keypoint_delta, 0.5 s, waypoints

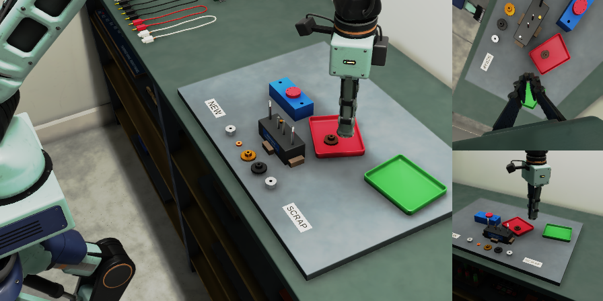R 162 628 756, 0 100 0, 28 -1 96, 10. Base. Camera 761, -5 67 74, 100 7 0

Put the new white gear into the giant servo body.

R404502573486499513511499485 B500500500
